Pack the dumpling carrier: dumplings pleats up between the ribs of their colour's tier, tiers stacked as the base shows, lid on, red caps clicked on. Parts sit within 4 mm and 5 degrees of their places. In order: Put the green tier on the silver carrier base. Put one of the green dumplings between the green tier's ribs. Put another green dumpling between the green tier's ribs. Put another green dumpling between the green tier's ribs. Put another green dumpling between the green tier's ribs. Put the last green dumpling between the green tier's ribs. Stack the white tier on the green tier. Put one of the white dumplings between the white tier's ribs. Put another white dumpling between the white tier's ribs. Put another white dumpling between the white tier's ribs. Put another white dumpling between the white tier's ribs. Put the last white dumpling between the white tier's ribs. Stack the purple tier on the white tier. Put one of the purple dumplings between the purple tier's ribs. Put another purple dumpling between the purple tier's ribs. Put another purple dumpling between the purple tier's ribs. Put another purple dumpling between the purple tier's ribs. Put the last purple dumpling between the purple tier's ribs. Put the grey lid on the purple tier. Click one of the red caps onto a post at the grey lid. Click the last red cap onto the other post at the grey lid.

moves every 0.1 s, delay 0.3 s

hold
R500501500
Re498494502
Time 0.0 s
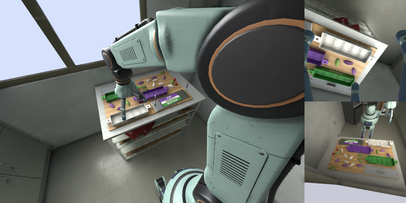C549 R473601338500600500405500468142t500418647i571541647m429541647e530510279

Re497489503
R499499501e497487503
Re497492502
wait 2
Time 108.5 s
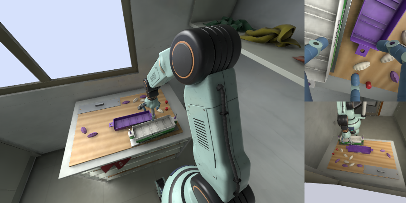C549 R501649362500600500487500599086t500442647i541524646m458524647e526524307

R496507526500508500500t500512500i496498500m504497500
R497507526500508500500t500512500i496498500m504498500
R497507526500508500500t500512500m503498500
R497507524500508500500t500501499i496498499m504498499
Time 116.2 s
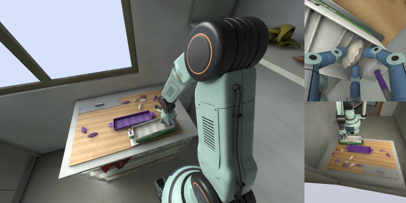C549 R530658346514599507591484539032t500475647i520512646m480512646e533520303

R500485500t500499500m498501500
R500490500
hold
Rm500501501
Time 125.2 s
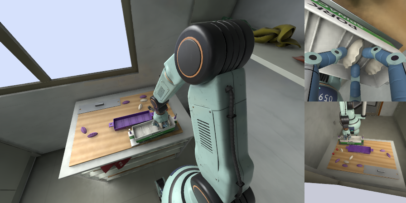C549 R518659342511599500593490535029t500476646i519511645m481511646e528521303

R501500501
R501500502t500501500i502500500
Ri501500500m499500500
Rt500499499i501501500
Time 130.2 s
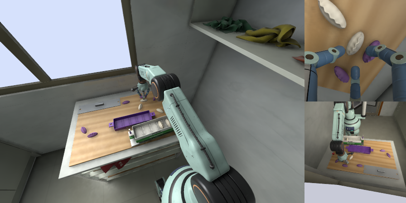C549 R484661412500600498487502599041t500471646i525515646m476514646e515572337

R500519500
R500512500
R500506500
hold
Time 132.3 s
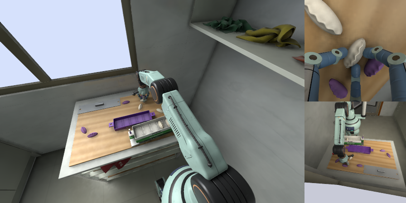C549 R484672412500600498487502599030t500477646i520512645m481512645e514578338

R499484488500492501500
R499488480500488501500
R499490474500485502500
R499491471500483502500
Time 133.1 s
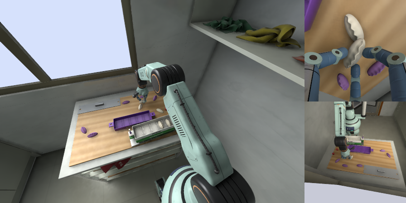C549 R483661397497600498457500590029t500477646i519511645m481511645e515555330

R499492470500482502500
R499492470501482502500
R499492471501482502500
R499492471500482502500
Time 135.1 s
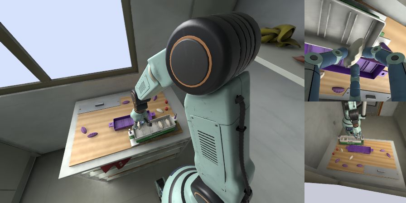C549 R480646333485599499404485474028t500477646i519511646m481510646e523516292

R500523498499499500500
R500518499
R500510500
hold
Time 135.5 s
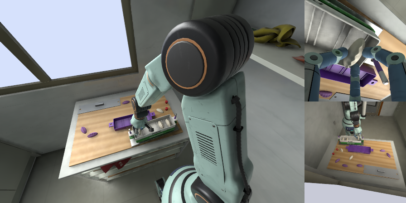C549 R479652328484599498407485466028t500477646i519511646m481510646e521517293

hold
hold
R500504500499499499500t500505498i500497499
R499508500497499499500t500504498i501498500m501497499
R499507501i502499500m500498499
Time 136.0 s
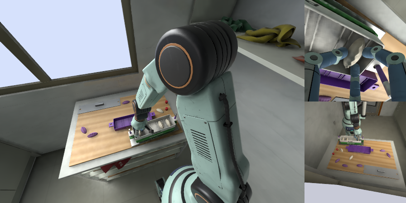C549 R479656328484599498407484466028t500477646i519511646m481510646e519520296

Rt500503499m499499500
Rt500500501i503502501m497501501
hold
hold
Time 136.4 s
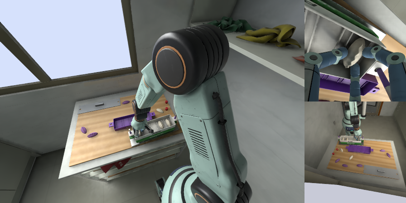C549 R479658328485599495407484466029t500477646i520511646m482511646e517522298

Rt500501500i498500500m499500500
hold
R500501500500502500500
R500501501499503500500m499500500
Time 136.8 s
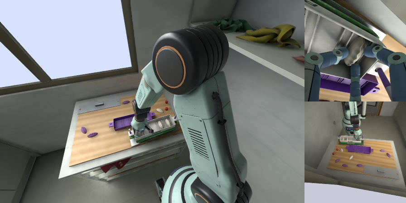C549 R479658329485599495407484466031t500478647i522512646m481511646e517522299

Rt500499500
R500500501500501500500t500497500i501500500m497500501
Rt500496500i502501500m496501501
Rt500496500m495501501
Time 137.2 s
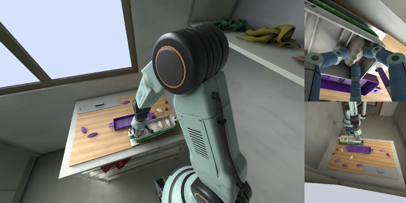C549 R479658329485599495406484468028t500479646i520512646m482512645e517522299

Rm495501501
Rm494501501
R499497500m493501501
R499492500
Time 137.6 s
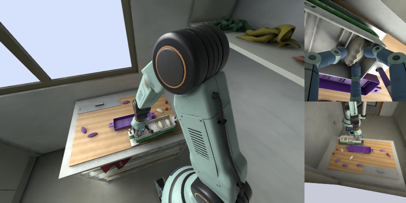C549 R479658329485599495406484469033t500474646i522513646m482512646e517522299

R500487501m494501501
R501484500m500500501
R500486500m502500500
R500490500
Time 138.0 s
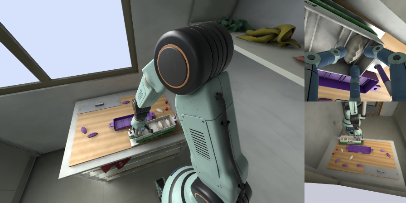C549 R479655329485599495406484469037t500474646i522513646m475513647e519520296

R500495500
R500498500
hold
hold
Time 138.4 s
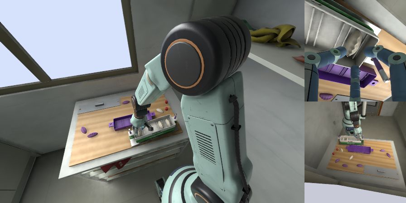C549 R479650329485599495406484469036t500474646i522513646m477513647e521518294

R500496503500501499500t500497500i503502500m498501500
R499492509500502499500
R498494521499505498500
R498500533499508497500
R497507543500510496500
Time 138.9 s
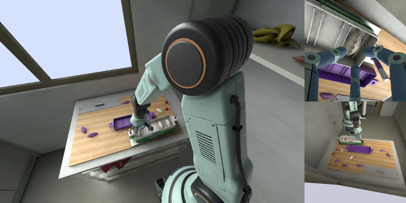C549 R479649330486599495406485470038t500473646i523514646m476513647e522517294

R497510547500510496500
R497512549501511496500
R497512548501511496500
R497512549501511496500
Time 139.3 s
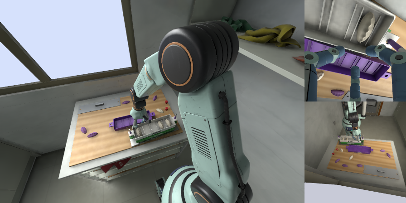C549 R478650345490599496402489482042t500471646i525515646m475514647e518524303

R497512549501511496500
R497512549502512496500
R497512547502511496500
R497511543502510497500
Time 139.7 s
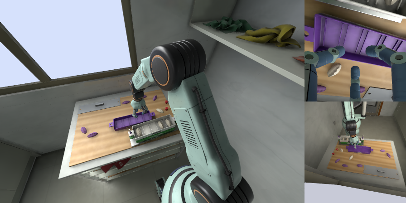C549 R477655366496600497400495498042t500471646i525515646m475514647e514536315

R497510537502509497500
R498507528502506498500
R498504518501504499500
R499502508
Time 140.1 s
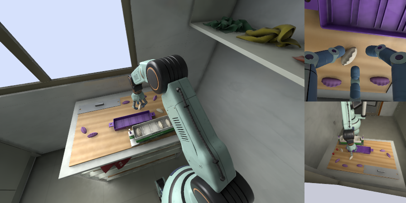C549 R477659386501600499401501514042t500471646i525515646m475514647e511551325

R500501502
hold
hold
R500507500
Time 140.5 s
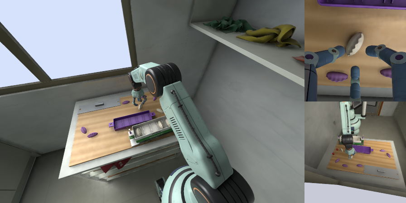C549 R476661393503600499402503519042t500471646i525515646m475514647e510555327

R500514500
R500520500
R500522500
R500519500
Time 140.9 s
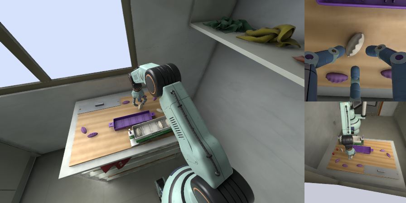C549 R476664393502600500402502519042t500471646i525515646m475514647e510557328

R500512500
R500506499
R500502500
R500500500
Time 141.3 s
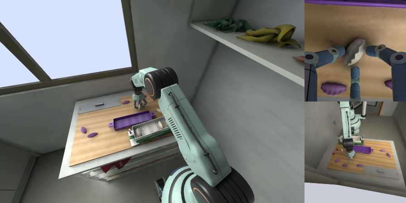C549 R476671393502600500402502519042t500471646i525515646m475514647e509561330

Rt500504500i496498500m505497500
hold
Rt500504500i496498500
Ri496497500
Rt500502499i497498499m504498498
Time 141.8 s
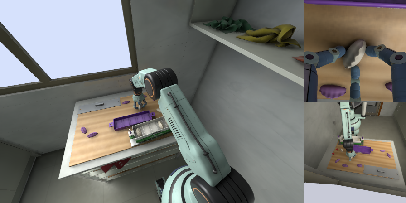C549 R476672393502600500402502519037t500474646i523514646m478513647e509561330

Rt500505498i493496497m508495496
Rt500508497i490494495m512493495
Ri491494496m510494496
Rt500509497
Ri495495498m507495497
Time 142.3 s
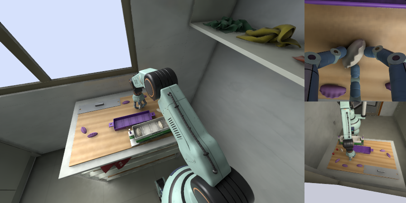C549 R476672393502600500402502519032t500475646i521513646m480511646e509561330

Rm506495497
R500499500m506494497
R500496500
R500491500
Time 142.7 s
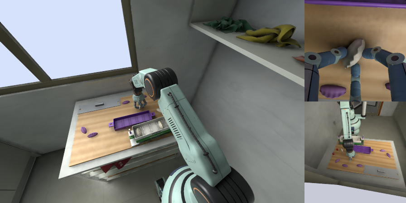C549 R476672393502600500402502519028t500476646i518511645m482511646e509561330

R500484498
R502477494500498500500
R505473482500495501500
R508473468500492502500
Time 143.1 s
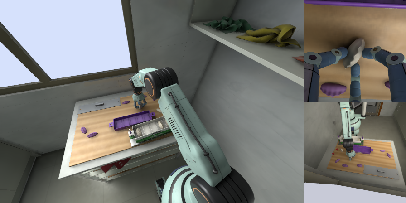C549 R476670393502600500402502519027t500476646i518511645m483510645e509560329

R511476458500490503500m505494497
R513481453499489503500
R513485452499488503500
R513486452500488503500
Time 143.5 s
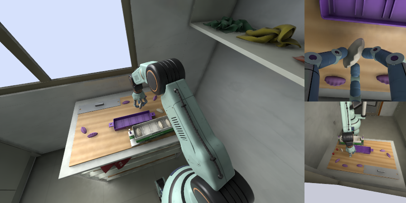C549 R479658383500600501401500510027t500476646i518511645m483510645e514542320

R513486451500488503500
R513486450500488503500
R513487451500488502500t500508497i497495498m505494498
R513489453500489502500
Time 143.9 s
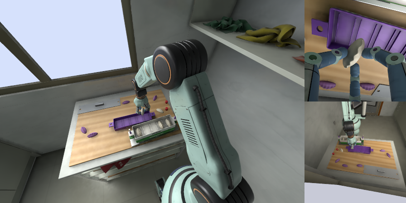C549 R484652361495600501400495492027t500476646i518510645m482509645e520526307

R511494458500490502500
R509501466500492502500
R506512479499495501500
R502521491499498501500
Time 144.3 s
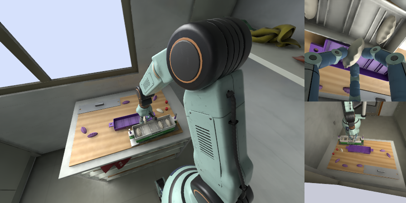C549 R489647341491600501403491475027t500476646i518510645m482509646e526516294

R500522498499499500500
R500517500
R500509500
hold
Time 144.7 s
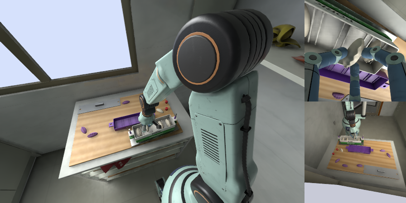C549 R491653332489599500406489469027t500476646i518510645m482509646e524518296

hold
R500504500499500500500t500506497i499497499m503495498
R500508500t500505498i501498500m501497499
R500506501499499500500t500503499i502499501m500499500
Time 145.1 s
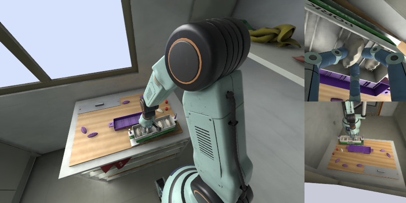C549 R491656332489599500406490469027t500476646i518510645m482509646e523519298

Rt500502499i502500501m499500500
Ri502501501
Rt500499500i502502500m498501500
hold
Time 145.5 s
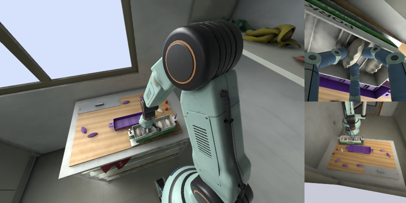C549 R491658333489599498406489468028t500476646i520510646m482510646e522520299

Rt500500501i500501500m500501500
hold
hold
R499500500500497500500
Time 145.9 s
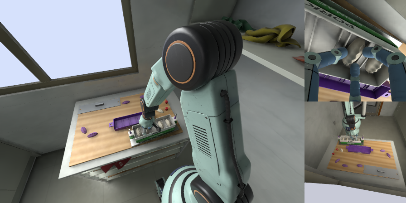C549 R491658333489599498406489468030t500475646i520512646m482510646e522520299

R499500500501495500500
R500501500501496500500m499500500
Rt500498500i502501500m497502500
Rt500497500i503501501m495503501
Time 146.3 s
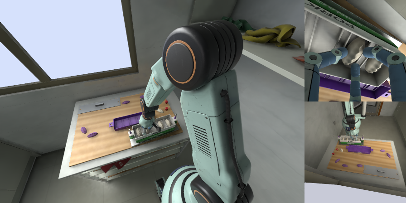C549 R491658333489599498407489465030t500476647i520512646m482511646e522520299

R500500500
Rt500497501i504501501
Ri505501501m495502501
R500497500t500499500m494502501
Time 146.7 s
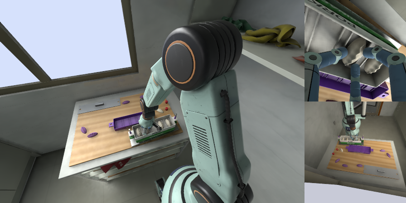C549 R491658333489599498408490463031t500475646i520513646m481512646e522520299

R500492500i506501501
R500487500t500501500m494501501
R500484500i501500500m499500500
R500485500i499500500m502499500
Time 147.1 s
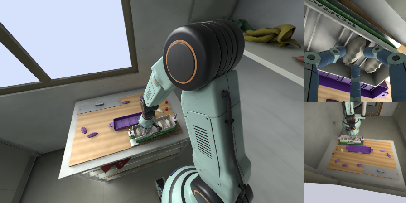C549 R491657333489599499408490463039t500473647i523513647m476514647e523519298

R500490500i498500500
R500495500
hold
R500500500
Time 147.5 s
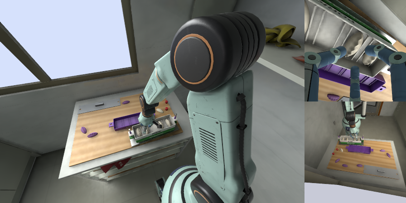C549 R491651333489599499408490463038t500474647i524514647m476513647e525516294

hold
R500499501t500497500i502501500m498502500
R500493502
R502486504500498499500m498501500
R508483514501494499500
R514485527501490498500
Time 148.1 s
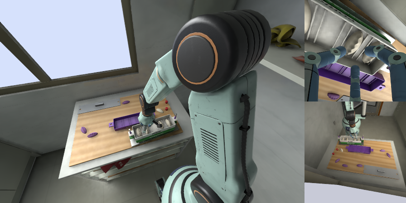C549 R491650333489599498408490463039t500472647i524514647m476514647e526516294

R520496538502485497500
R524508545502482497500
R526514547502482497500
R526516547503482497500
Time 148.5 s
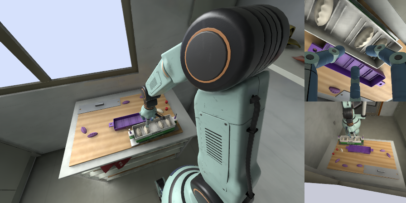C549 R497644344492600499414493450042t500471647i525515647m475514647e529516295

R526517547503481496500
R525518546503482496500
R523520542502483497500
R520521537502485497500
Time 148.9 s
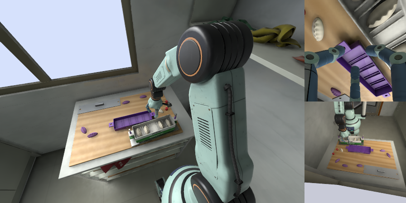C549 R509650364497600500431498428042t500471647i525515647m475514647e530524309

R513519524502491498500
R506516512501495499500
R502510504
hold
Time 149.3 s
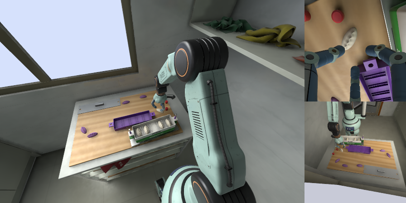C549 R517659379501600501447502415042t500471647i525515647m475514647e531534320

hold
hold
R500507500
R500514500
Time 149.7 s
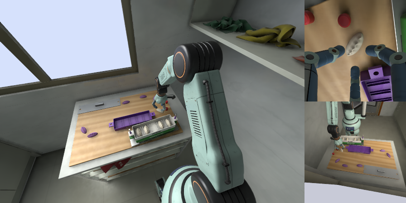C549 R518661380501600502449502414042t500471647i525515647m475514647e531536322

R500520500
R500522500
R500519500
R500512500
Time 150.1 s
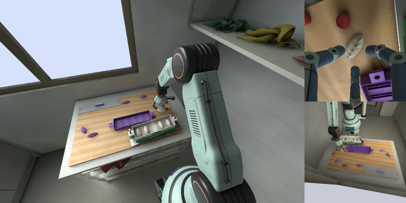C549 R518666380501600502449502414042t500471647i525515647m475514647e531539324

R500506500
hold
hold
Rt500506500i494497500m505498500
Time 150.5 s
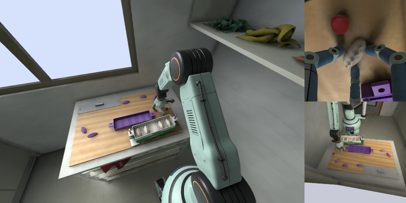C549 R518672380501600502449502414042t500471647i525515647m475514647e530542327

hold
Rt500506500m505497500
Rt500502499i498498499m502499499
Rt500505498i494496497m505496498
Rt500508497i489493495m509494496
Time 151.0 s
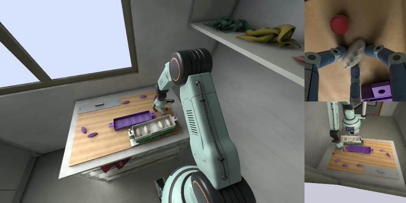C549 R518672380501600502449502414036t500474647i522513648m478513647e530542327

Rt500510496i488493494m510493495
Ri489493495
Ri491493496m508495496
Rm507496497
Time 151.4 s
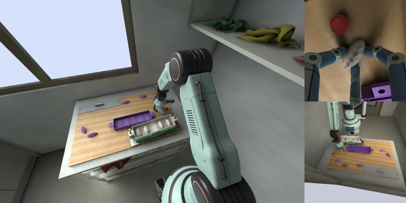C549 R518672380501600502449502414032t500475647i520512647m480512646e530542327

Ri493493497m506496498
R500499500
R500495500m504496498
R500490500
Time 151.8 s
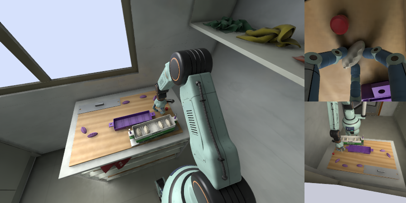C549 R518672380501600502449502414028t500476646i519512646m483511645e530542327

R500481499
R499472496500502500500i494493497m503496499
R496464487499506501500
R492461476498510501500
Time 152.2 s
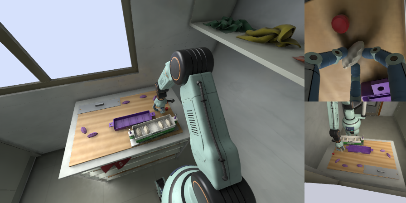C549 R518669380501600502449502414027t500477646i518511646m483510645e530539324

R489468466497515502500
R488478459497518502500t500509497i495493497m502496498
R488486457496519502500
R487489457496519502500
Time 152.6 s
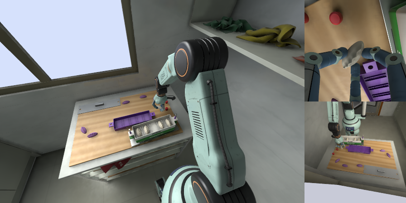C549 R515654373500600501440501420026t500477646i518510646m483510645e531527313

R487490457495518502500
R487491458495518502500
R489496462496517502500
R490502468496514501500
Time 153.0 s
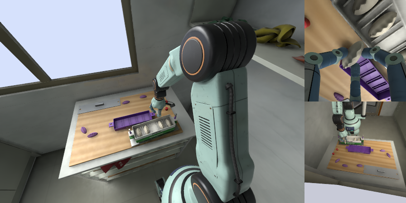C549 R510648354496600497420495440026t500477646i518510646m483510645e532519302

R493512479497509501500t500509496m501496499
R497521489498505501500
R499523497
R500518500
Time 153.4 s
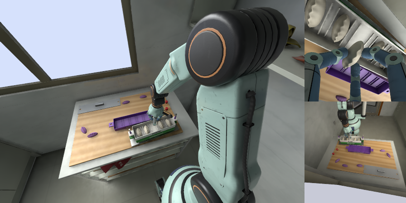C549 R505647339493599493409491461026t500477646i518510646m483510645e531516297

R500510500
hold
hold
hold
